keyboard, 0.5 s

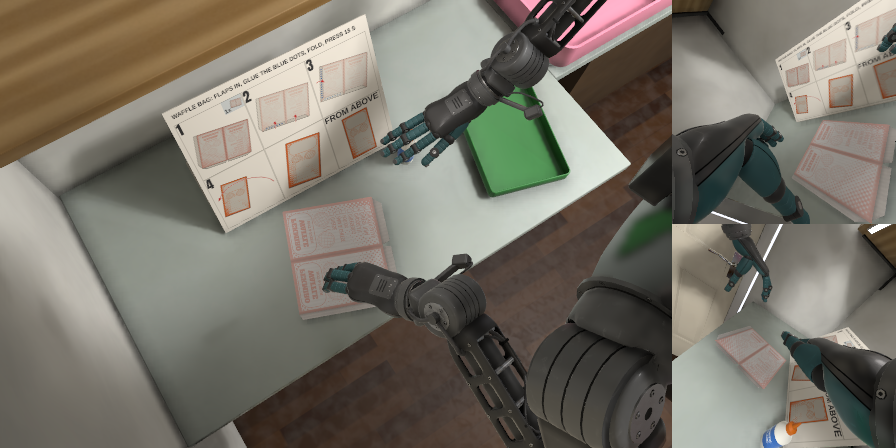R 191 1016 539, -14 99 -4, -90 -14 -40, 28, tips 56 104 74, 27 140 101, 4 153 102, -18 145 98. L 54 1016 261, -13 99 6, 90 15 -41, 96, tips 15 12 123, 21 -106 124, 4 -106 125, -13 -107 122. Base. Camera 2070, 0 94 35, 100 0 0

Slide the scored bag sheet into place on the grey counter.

R> a43 f86 s29 e6 L> a2 f72 s5 e3
